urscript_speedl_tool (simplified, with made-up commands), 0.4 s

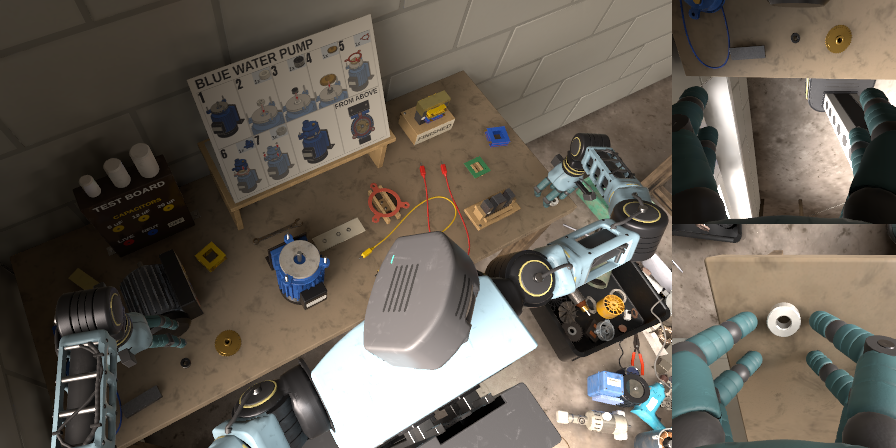R 632 1194 703, -1 100 0, -87 0 -49, 39, tips 19 -28 131, 19 27 131, -19 27 131, -19 -27 131. L -303 905 203, 0 100 0, 87 0 48, 112, tips 19 66 131, 19 -66 131, -19 -66 131, -19 66 131. Base. Camera 2009, 3 89 45, 100 -4 0

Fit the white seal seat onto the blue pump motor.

right: speedl(in_tool([0.000, 0.000, 0.000, 0.00, 0.00, 0.00]), a=5)
right: rq_move(199)
right: set_thumb([0.000, 0.023, 0.000])
right: set_index([0.000, -0.013, 0.000])
right: set_middle([0.000, -0.013, 0.000])
right: set_ring([0.000, 0.013, 0.000])
left: speedl(in_tool([0.000, 0.000, 0.000, 0.00, 0.00, 0.00]), a=5)
left: rq_move(0)
left: set_thumb([0.000, 0.000, 0.000])
left: set_index([0.000, 0.000, 0.000])
left: set_middle([0.000, 0.000, 0.000])
left: set_ring([0.000, 0.000, 0.000])
set_base([0.000, 0.000, 0.000])
